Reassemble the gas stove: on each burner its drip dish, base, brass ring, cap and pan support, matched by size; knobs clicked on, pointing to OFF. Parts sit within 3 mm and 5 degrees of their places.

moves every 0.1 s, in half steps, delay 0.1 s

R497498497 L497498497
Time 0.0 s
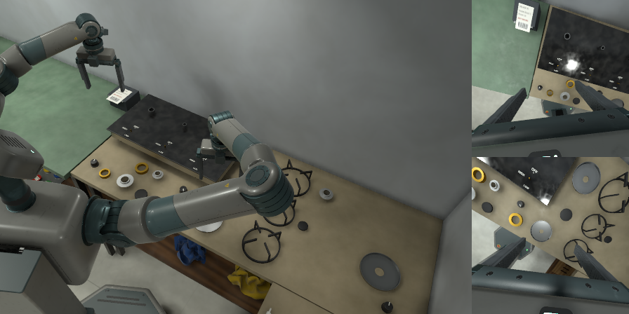C548 R496747445500600500600500490128e522656367 L378723539500600500600500491128e312675489

B502495500
B506483502
B511468503
B515457504
B517455504
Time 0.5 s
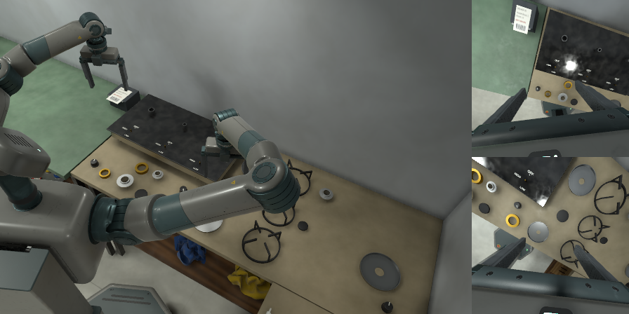C548 R505746449500600500600500491128e533656371 L387723542500600500600500491128e322675491

B514462504
B509476502
hold
hold
hold
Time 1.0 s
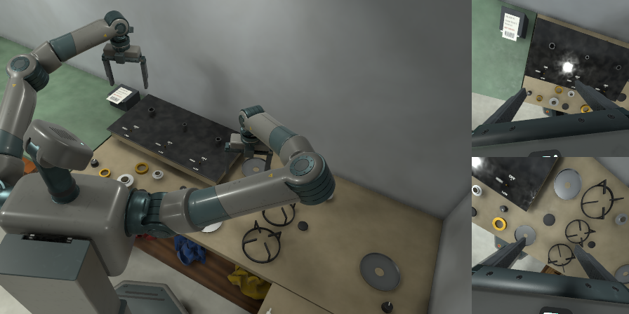C548 R518747453499600500600501492128e544656375 L399723545499600500600501492128e332675494

hold
hold
hold
hold
hold
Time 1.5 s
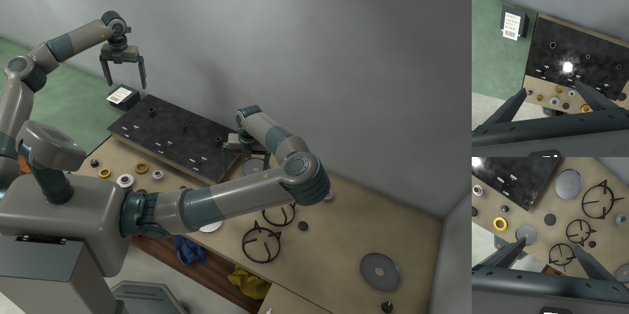C548 R518747453499600500600501492128e544657375 L399723545499600500600500492128e333675494

hold
hold
hold
hold
hold
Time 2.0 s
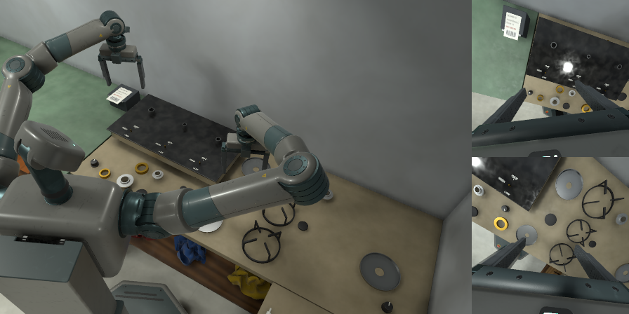C548 R517747453500600500600500492128e544656375 L398723545500600500600500492128e332675494

hold
R497496497500502500500
R499496498502504499500
R503496497502508499500
R507496499502512499500
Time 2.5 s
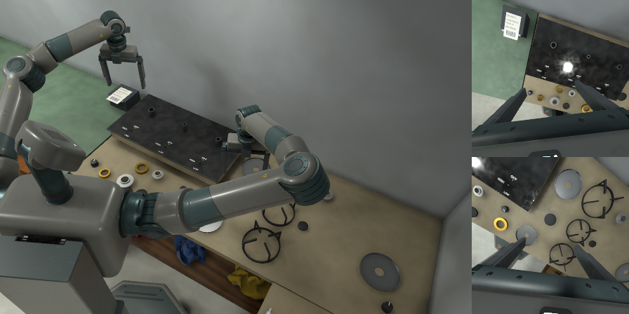C548 R517747453500600500600500491128e544656375 L398723545500600500600500492128e332675494

R510494500502516499500e503504500
R513492500502522499500e503506500
R516490500502526499500e504508499
R520490499502530499500e502506496
R523490499503534497500e502506493
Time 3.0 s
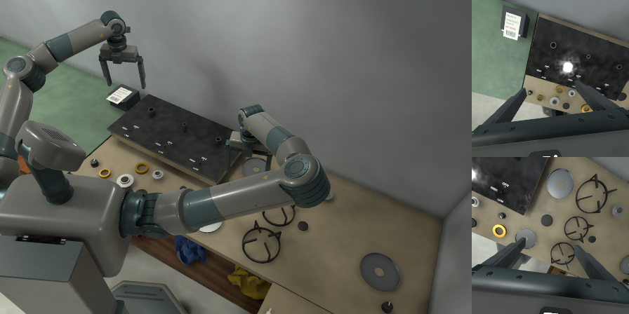C548 R520746453501600501597500477128e544657374 L398723545500600500600500492128e332675494

R526490500503538497500e502506493
R528488500503542497500e504506492
R531488500504546499500e502506490
R534488498504550499500e502506490
R539488497506554498500e503508487
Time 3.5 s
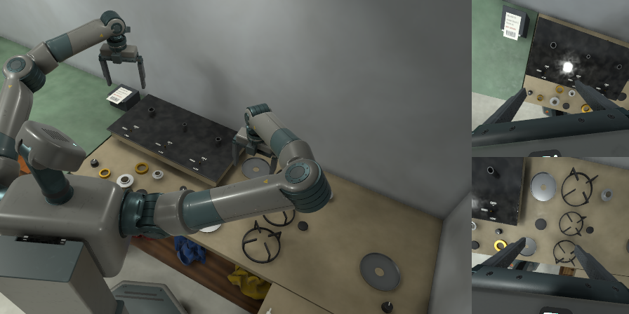C548 R526744454502600503587500450128e544658371 L398723545500600500600500492128e332675494

R540486495506558498500e503508485
R543486496506562498500e504510486
R545484494506566498500e504510486
R546484493506568498500e504512486
R549484490507570499500e503512485
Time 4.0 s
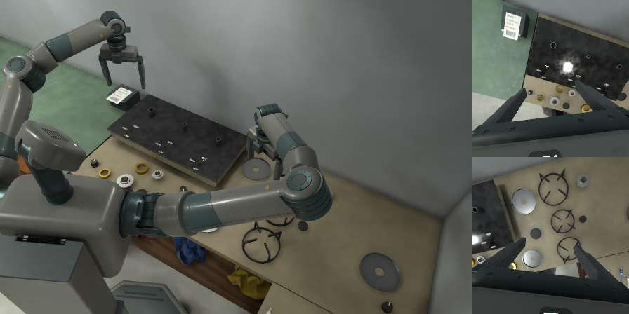C548 R535742453505600505558502419128e545659367 L398723545500600500600500492128e332675494

R552486491507574499500e503514482
R552486488508576501500e503514482
R554486487508580501500e504516483
R556486483510582502500e505516481
R557486481510586502500e505518481
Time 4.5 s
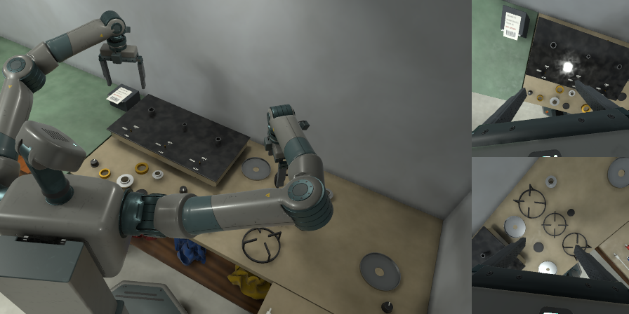C548 R547739451508599507502507400128e545663361 L398723545500600500600500492128e332675494

R559486480510588502500e505518481
R559488477510590502500e506522482
R559488474510590502500e506522482
R560490472511592504500e505522481
R561492470511594504500e505522481
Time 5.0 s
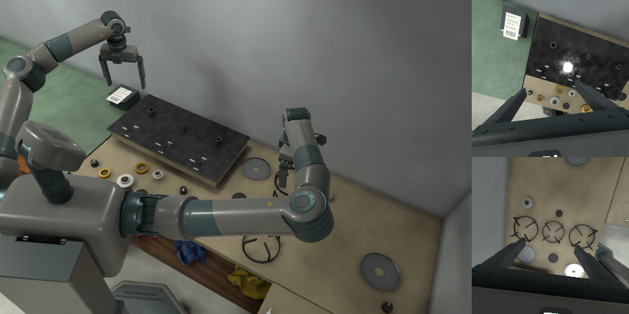C548 R558737447510599509448513416128e545666357 L398723545500600500600500492128e332675494

R560492469511594507500e506524482
R558494467511596507500e506524485
R557496466511596507500e506526482
R555500463511598507500e506526485
R555500460511598507500e506528482
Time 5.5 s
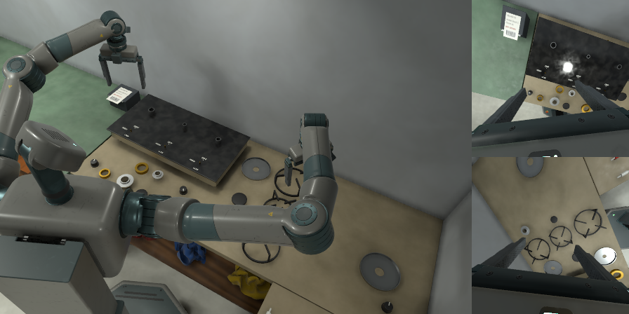C548 R571736441511599509406513469128e546670352 L398723545500600500600500492128e332675494

R554502458511598507500e506528485
R554502458511598507500e506528485
R551504458511598507500e505528488
R550506456509598508500e507528489
R547508456509596508500e507528489
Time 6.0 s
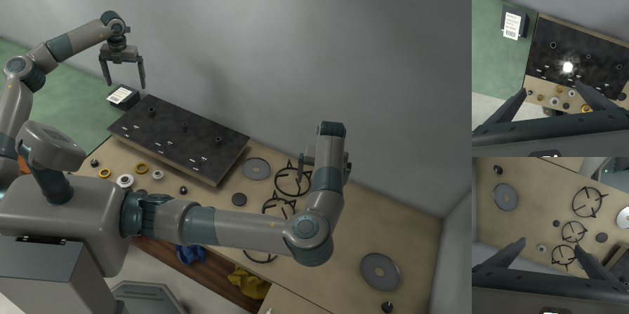C548 R583737433512599509408508538128e546675347 L398723545500600500600500492128e332675494

R545510455509596508500e507530489
R543512454508594506500e506528492
R541512456508594506500e506530492
R540512457506592508500e506528495
R537514457506590508500e506528495
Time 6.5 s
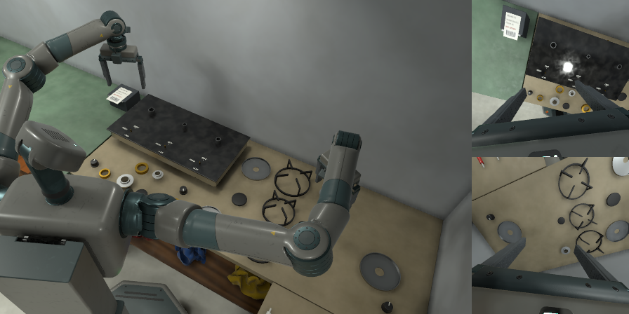C548 R592740425511599507452499588128e547681344 L398723545500600500600500492128e332675494

R534516456506588508500e506528495
R530518457506586508500e506528495
R528518459505586506500e505530493
R528518459504584507500e506528498
R527518460504580507500e505528496
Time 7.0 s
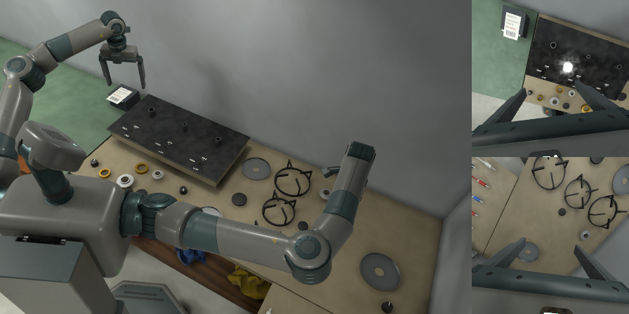C548 R600745415509599505519493598128e548688341 L398723545500600500600500492128e332675494

R523518462504576507500e504522499
R519518463502574506500e504524499
R519518463501572504500e504524499
R516518466501568504500e506524501
R517518468501564504500e504524499
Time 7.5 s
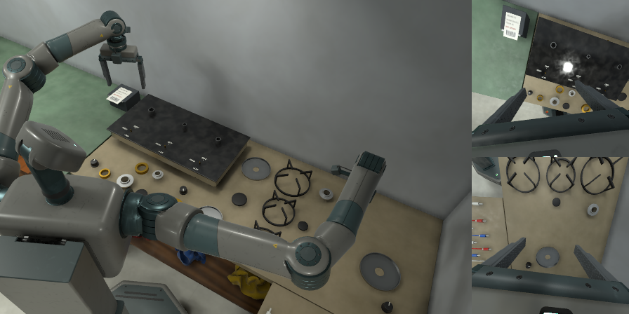C548 R604748409506600503562494578128e548691340 L398723545500600500600500492128e332675494

R514518470501562504500e504520502
R513516471501558504500e505520503
R510516474499554506500e504516505
R508514475499550506500e504516505
R506514476498548504500e504516505
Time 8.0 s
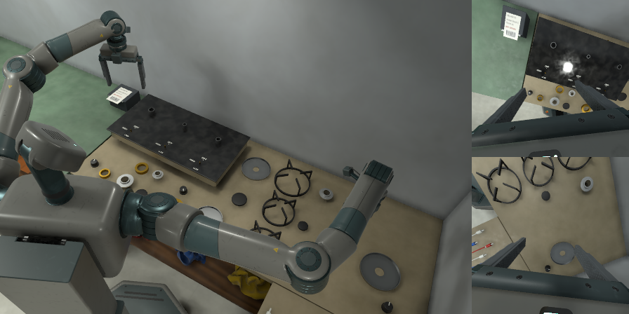C548 R608753403503600502591497542128e549696339 L398723545500600500600500492128e332675494

R506512479500544503500e503514503
R505510481500540503500e503512503
R504510483500534503500e504512505
R504508483500530503500e504512505
R503508487498526501500e504512505
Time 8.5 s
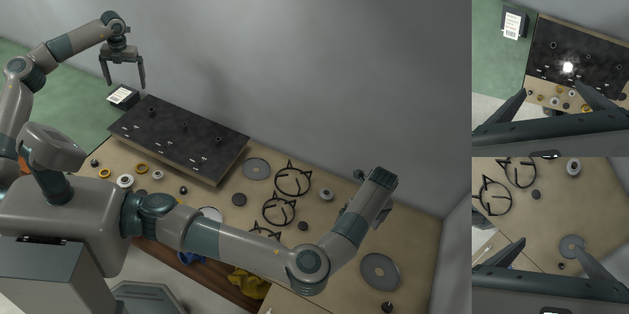C548 R609755400501600501598499517128e549698339 L398723545500600500600500492128e332676494

R503506487498524501500e505512506
R500504490498520501500
R500502490500514500500
R499502493500510500500
hold
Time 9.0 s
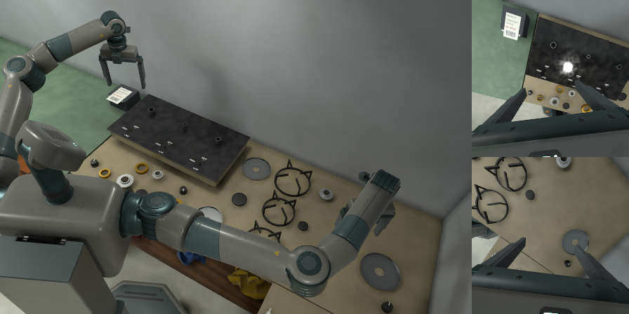C548 R610757398500600500600500502128e549700339 L398723545500600500600500492128e332675494

hold
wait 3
R496496498
R495494497
hold
hold
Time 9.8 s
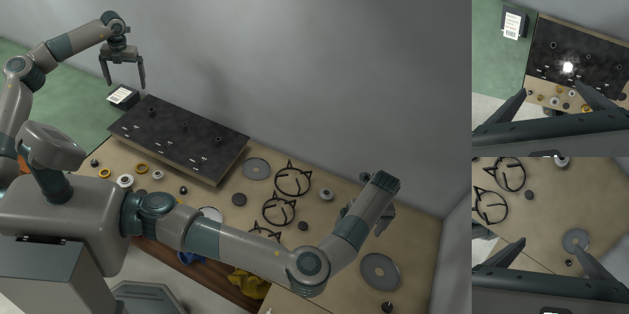C548 R610757397500600500600500501128e549700338 L398723545500600500600500492128e332675494

hold
R497498497 L496500495
R501506494 L495506488502500499500
R506518492 L495518475504502499500
R518546485 L493544457507504499500
R532576479500500500480 L490568438509506498495
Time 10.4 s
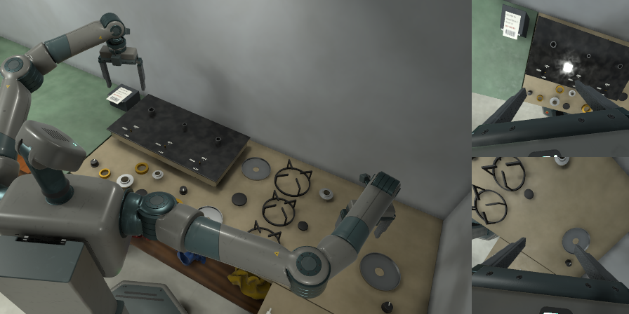C548 R611759397500600500600500501128e549700338 L398725543500600501600500492128e330676494

R544602471e511530519 L489592424509506498500
R554616465500500500460 L489604418512506498488
R557622463502500499460 L490610415512506498500
R559622462502500499460 L490610415512508498482
R553618467 L488610414510508497500
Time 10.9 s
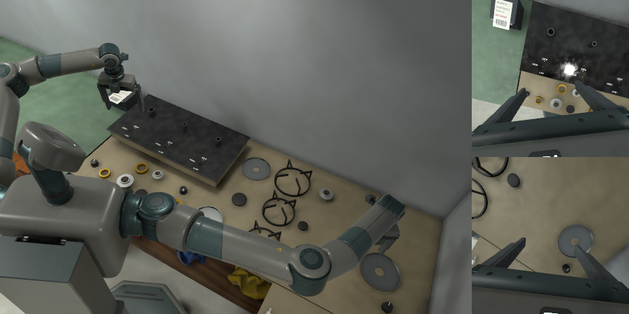C548 R620781391499600500600501501120e551705342 L396744528501600510599500487126e316683495

R544608471500500497460e518538547 L488612414510508497493e464548504
R529588481500500497460 L488612416510508497500
R515564487500500497466 L488612416510508497494
R506540492 L490612415510508497500
R500524497499500498500 L490612415512506498500
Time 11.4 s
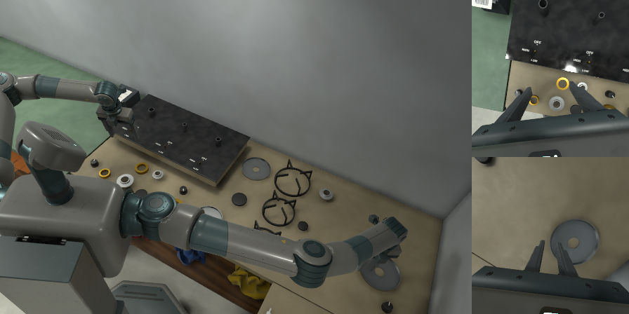C548 R628801387499600501600501501030e554711350 L394768512503598518598500482098e307693496

L490612415512506498500
L491608417512506498500
R499500498 L492598418510508497500
L492584424510508497500
L492564437507506496500
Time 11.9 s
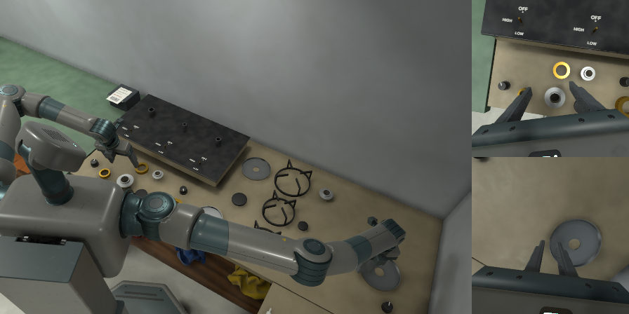C548 R628803387500600500600500501030e554712351 L393790495506596526597500477098e307707497

L492544450506504498500
L495524465504502499500
L496512477
L499504486
L499500493502500499500
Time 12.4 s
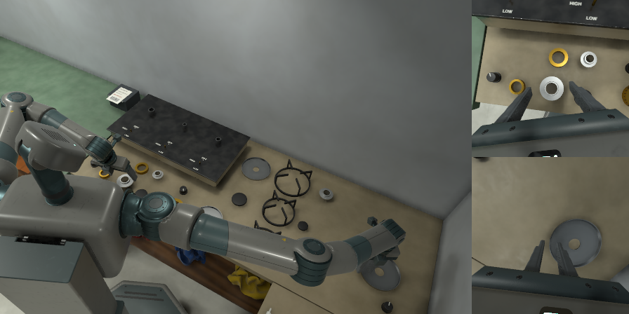C548 R628803387500600500600500501030e554712351 L392798486508595530597500475098e309715498

hold
hold
hold
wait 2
L496498498e501490502
L495498497e503494500
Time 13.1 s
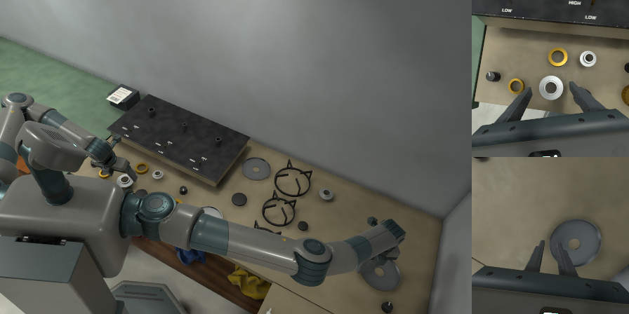C548 R628803387500600500600500501030e554712351 L392798486508595530597500475098e310716498

Le501490502
hold
hold
hold
hold
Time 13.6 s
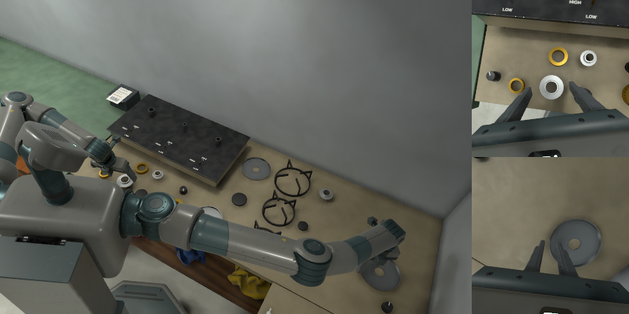C548 R628803387500600500600500501030e554712351 L392798486508595530597500475098e310715498

R494508502
R491518505
R491528508
R493530504500500500489
R496524501
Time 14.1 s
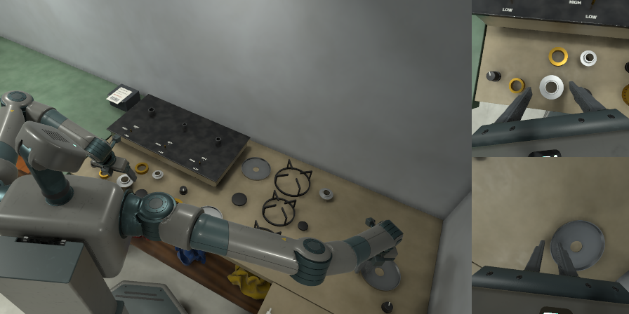C548 R627807387500600500600500501030e555713351 L392798486508595530597500475098e310715498

R497514500
R499506498
hold
hold
hold
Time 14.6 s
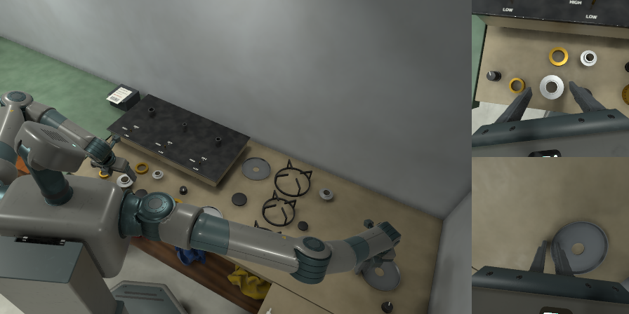C548 R627809388500600500600500501019e555713353 L391798486508595530597500475098e310715498

R499500498
R499496498500500500481
hold
hold
hold
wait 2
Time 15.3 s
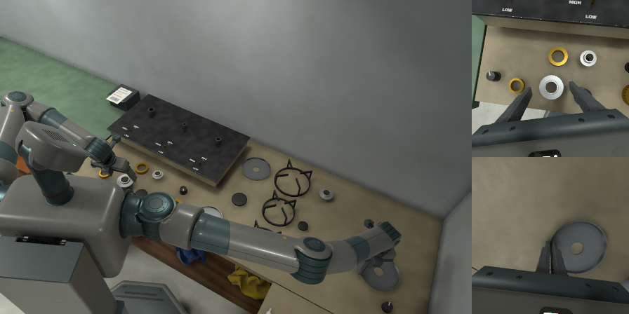C548 R628809388500600500600500501004e555713353 L392798486508595530597500475098e310715498

R496476498
R497454500500496500500
R495430504500484500500
R492416509500466500500e496490483
R489416515500450500500
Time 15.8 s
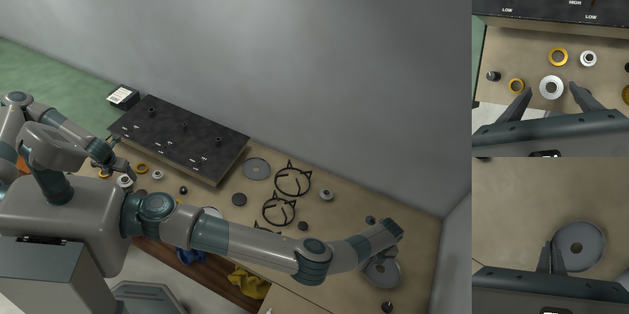C548 R627802388500600500600500505004e554711351 L392798486508595530597500475098e310715498

R490424519500440500500
R488440523500434500500
R489452525500432500500
R488460526500430500500
R488466526500432500500
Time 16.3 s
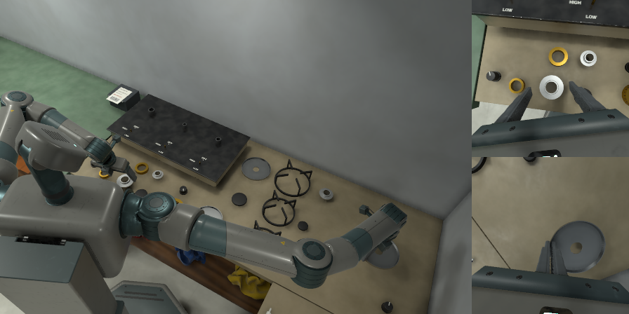C548 R626789393500600500588500547004e554709349 L392798486508595530597500475098e310715498

R486472527502432499500e504500507
R486476527502432499500e504502507
R486480527500432500500e503506510
R486482527500432500500
R486486527500436500500
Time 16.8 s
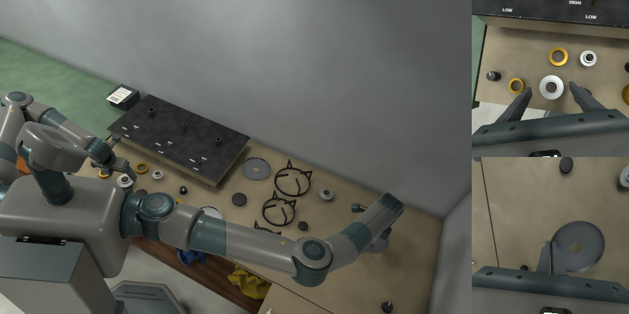C548 R623784399500600500552501586004e554709350 L392798486508595530597500475098e310714498

R488490523500444500500
R491492518502456499500
R493494514503468500500
R495494507503480500500
R495494504501488502500
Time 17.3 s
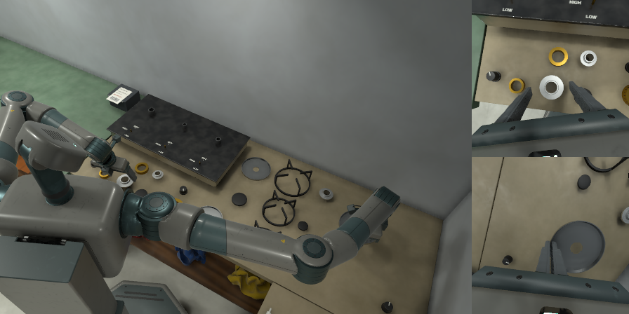C548 R622783403500600500524500597004e554708351 L392798486508595530597500475098e310715498

R496496501500494500500
hold
hold
hold
R491488502
R481480508502500499500
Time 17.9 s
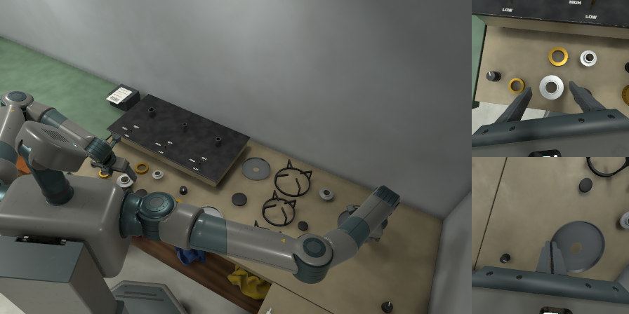C548 R621783403499600500520500598004e554708351 L392798486508595530597500475098e310715498

R455476527e496498485
R425480544502498499500e495500481
R397484564501496502500e493502479
R381488573e495500488
R375488578501496502500e499500496
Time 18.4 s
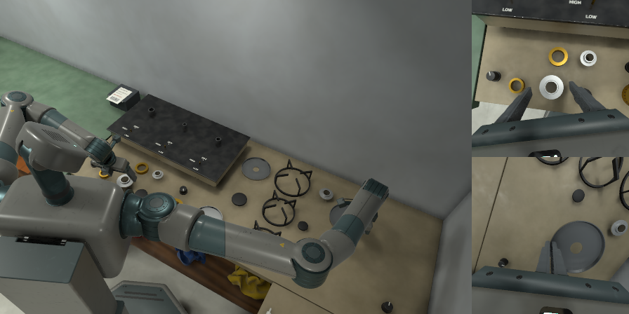C548 R612780410501600500520500598004e553708347 L392798486508595530597500475098e310715498

R372492580501496502500e502502506
R370492581501496502500
R369492580
R369492580501496502500
R369492580501496502500
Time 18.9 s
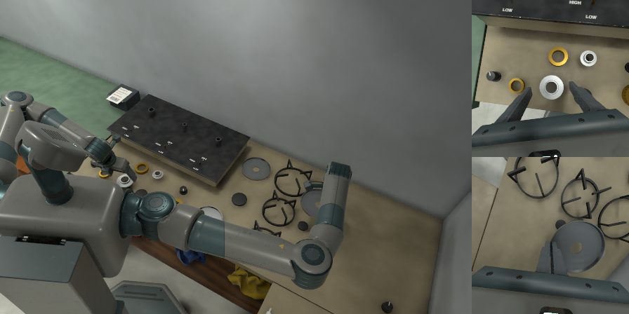C548 R586778426501600500517500599004e553707347 L392798486508595530597500475098e310714498

R370492579501496502500e516510551
R372492580500496503500
R372492580501496502500
R372492580501496502500
R370492579501496502500
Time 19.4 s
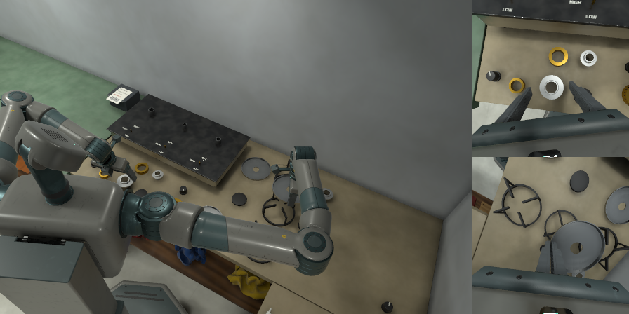C548 R558777444501600500514500599004e557709361 L392798486508595530597500475098e310714498

R370492579501496502500
R370492579501496502500
R372492580501496502500
R372492580501496502500
R372490580501496502500
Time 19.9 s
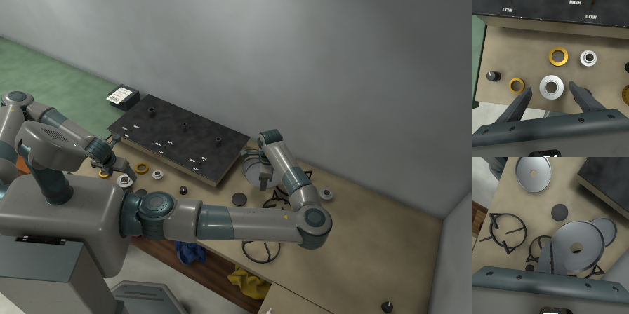C548 R532776461500600500511500599004e559711383 L392798486508595530597500475098e310714498

R370490579501496502500
R370490579501496502500e481508646
R372492577501496502500
R372490577500496500500
R372490577500496500500
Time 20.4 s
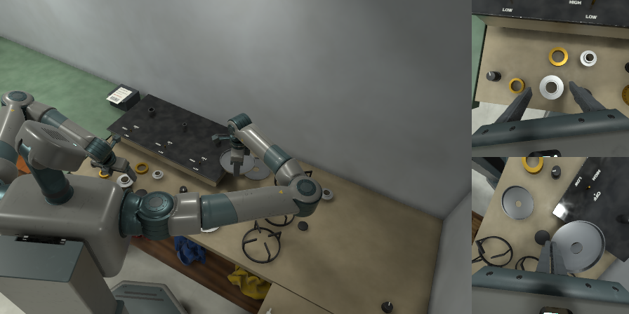C548 R509775476500600500509500600004e557713406 L392798486508595530597500475098e310714498

R370492579500496500500
R372492580503496500500e436504642
R372492580503496500500e427498638
R373492579503496500500
R372492577501496502500
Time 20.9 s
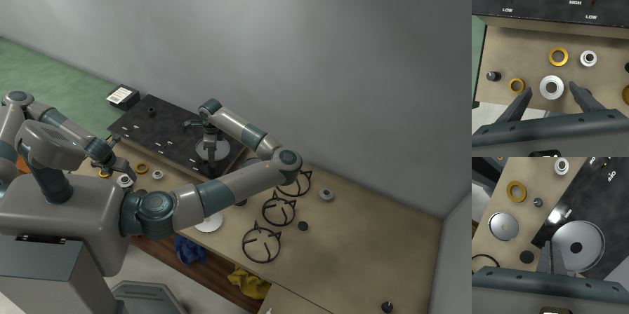C548 R481774494500600500506500600004e542714441 L392798486508595530597500475098e310715498

R372492577501496502500
R370492579501496502500
R370494579503496500500
R370496579503496500500
R372498577503496500500
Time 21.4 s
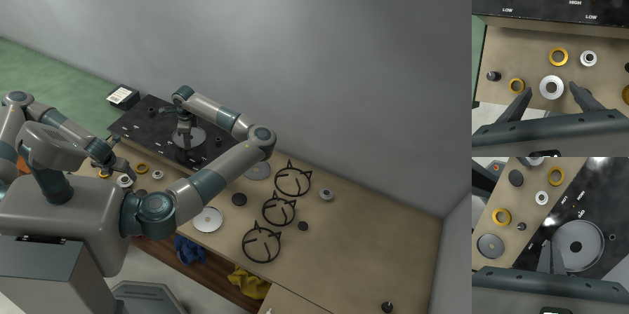C548 R455773511500600499503501600003e522714465 L392798486508595530597500475098e310715498

R375500578503496500500
R381500573503496500500
R391502566
R414502553503498500500
R437502539
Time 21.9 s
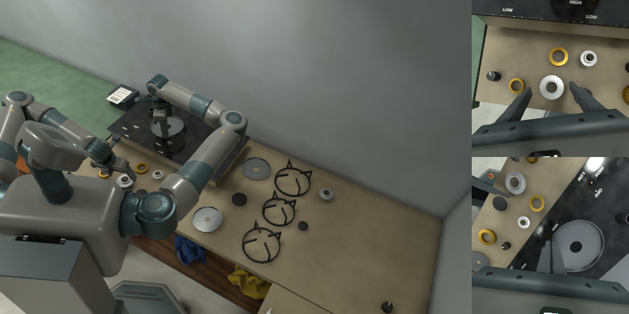C548 R432773525500600499501501600003e502714478 L391798486508595530597500475098e311715498

R461500525
R476500512
R488498505
hold
hold
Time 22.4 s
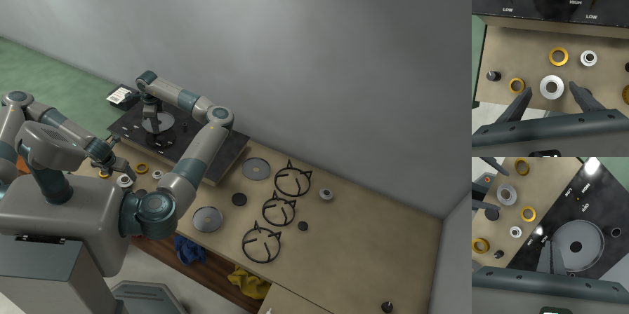C548 R423774531500600500500500600003e493714482 L391798486508595530597500475098e310715498

R499498498500498500500
hold
hold
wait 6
R502498496
hold
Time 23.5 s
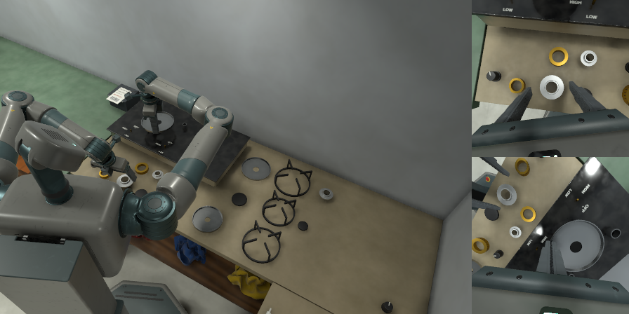C548 R423774531500600500499500600003e492714483 L391798486508595530597500475098e310715498

hold
hold
hold
R493498516
R484498537
R469502570
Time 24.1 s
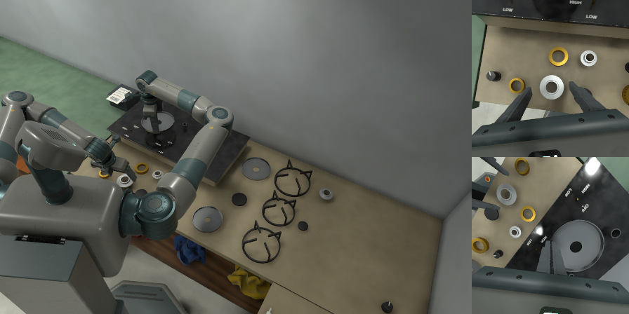C548 R423774532500600500499500600003e493714483 L391798486508595530597500475098e310715498

R457504593
R451508610
R449512615
R456516601
R464522579
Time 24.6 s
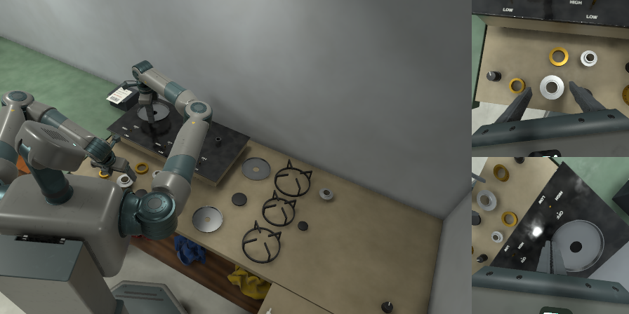C548 R414776552499600498499502600003e474714488 L391798486508595530597500475098e310715498

R478530549
R489540525
R499546508
R501546502
R500534497
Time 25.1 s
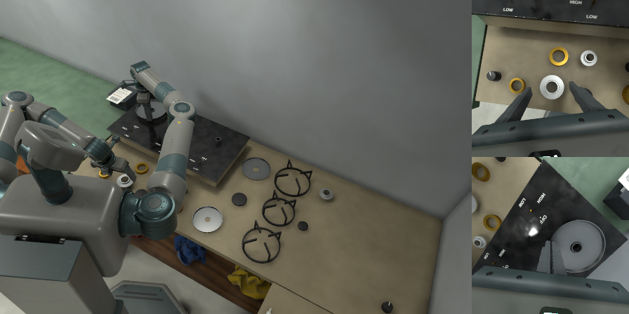C548 R411784561500600500500500600003e459716490 L391798486508595530597500475098e311715498

R500520497
hold
hold
hold
hold
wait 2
